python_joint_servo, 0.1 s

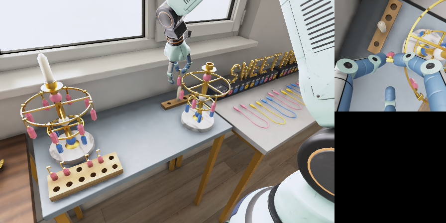R joints 0 25 97 -32 44 -154, 544 -90 225, 18 -36 -91, -98 4 -21, 41, tips 0 -14 147, 11 6 146, -51 30 147. Torso joints 270. Base. Camera -16 363 574, 63 -46 -62, -54 -84 7
arm.servo_j([-0.002, 0.437, 1.686, -0.554, 0.765, -2.679])
arm.gripper.move(0.041)
arm.move_thumb(0.000, -0.014, 0.147)
arm.move_index(0.011, 0.006, 0.146)
arm.move_middle(-0.051, 0.030, 0.147)
torso.move(0.270)
base.move(0.000, 0.000, 0.000)

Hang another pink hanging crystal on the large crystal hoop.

arm.servo_j([0.004, 0.407, 1.744, -0.590, 0.715, -2.666])
arm.gripper.move(0.038)
arm.move_thumb(0.000, -0.012, 0.146)
arm.move_index(0.008, 0.003, 0.144)
